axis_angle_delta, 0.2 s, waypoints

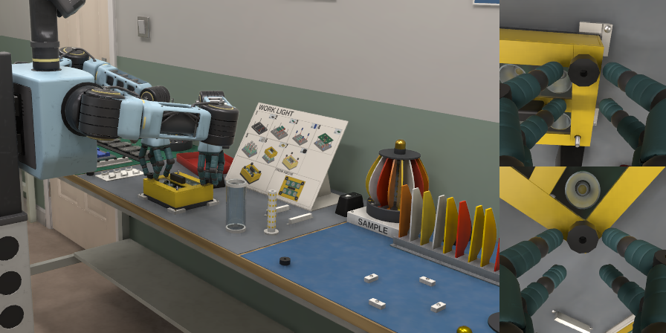R 512 -34 78, 0 0 -100, 79 62 0, 31, tips 18 -24 131, 19 24 131, -19 23 131, -19 -23 131. L 422 118 78, 0 0 -100, -7 100 0, 32, tips 18 24 131, 19 -24 131, -19 -23 131, -19 23 131. Base. Camera -575 -1484 604, 62 74 -26, 77 -64 2

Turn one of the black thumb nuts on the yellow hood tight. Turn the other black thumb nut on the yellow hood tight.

right position: 0.1 0.0 0.0; rotation: 0.01 -0.02 1.00 1.9; gripper: 3.1; thumb: 0.0 0.0 0.0; index: 0.0 0.0 0.0; middle: 0.0 0.0 -0.1; ring: 0.0 0.0 0.0
left position: 0.0 0.1 0.0; rotation: 0.00 -0.01 1.00 1.7; gripper: 3.1; thumb: 0.0 0.0 0.0; index: 0.0 0.0 0.0; middle: 0.0 0.0 0.0; ring: 0.0 0.0 0.0
base: 0.0 0.0 0.0
